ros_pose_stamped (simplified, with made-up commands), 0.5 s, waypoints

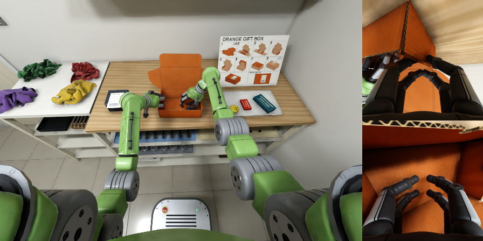R 666 -26 903, 5 47 -88, 8 88 47, 15, tips 18 -15 146, 18 16 146, -18 16 147, -18 -15 147. L 655 117 968, 68 -34 -65, 44 90 0, 7, tips 18 14 145, 18 -10 144, -18 -5 146, -18 6 146. Base. Head 0 56. Camera 102 0 1569, 56 0 -83, 0 -100 0
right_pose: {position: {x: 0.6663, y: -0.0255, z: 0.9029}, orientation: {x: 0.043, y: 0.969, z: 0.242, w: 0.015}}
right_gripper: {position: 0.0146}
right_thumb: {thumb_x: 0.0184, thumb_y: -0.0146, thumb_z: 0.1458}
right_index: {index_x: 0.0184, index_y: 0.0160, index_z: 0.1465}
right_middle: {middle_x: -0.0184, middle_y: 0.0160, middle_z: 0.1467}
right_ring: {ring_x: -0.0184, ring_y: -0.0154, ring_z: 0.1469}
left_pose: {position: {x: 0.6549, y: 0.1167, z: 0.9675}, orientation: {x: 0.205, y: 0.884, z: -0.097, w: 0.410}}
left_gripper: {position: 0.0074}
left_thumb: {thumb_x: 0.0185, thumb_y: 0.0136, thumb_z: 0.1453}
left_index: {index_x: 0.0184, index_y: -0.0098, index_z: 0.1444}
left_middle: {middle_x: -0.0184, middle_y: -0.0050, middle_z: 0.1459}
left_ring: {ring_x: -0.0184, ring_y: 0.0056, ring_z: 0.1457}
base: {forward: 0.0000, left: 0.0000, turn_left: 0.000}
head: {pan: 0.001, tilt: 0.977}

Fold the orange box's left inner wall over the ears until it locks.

right_pose: {position: {x: 0.6640, y: -0.0246, z: 0.8921}, orientation: {x: 0.041, y: 0.969, z: 0.242, w: 0.013}}
right_gripper: {position: 0.0274}
right_thumb: {thumb_x: 0.0175, thumb_y: -0.0268, thumb_z: 0.1498}
right_index: {index_x: 0.0184, index_y: 0.0156, index_z: 0.1466}
right_middle: {middle_x: -0.0184, middle_y: 0.0163, middle_z: 0.1468}
right_ring: {ring_x: -0.0184, ring_y: -0.0212, ring_z: 0.1481}
left_pose: {position: {x: 0.6558, y: 0.1168, z: 0.9659}, orientation: {x: 0.205, y: 0.884, z: -0.098, w: 0.409}}
left_gripper: {position: 0.0000}
left_thumb: {thumb_x: 0.0185, thumb_y: 0.0016, thumb_z: 0.1405}
left_index: {index_x: 0.0184, index_y: 0.0045, index_z: 0.1380}
left_middle: {middle_x: -0.0184, middle_y: 0.0142, middle_z: 0.1362}
left_ring: {ring_x: -0.0184, ring_y: -0.0132, ring_z: 0.1361}
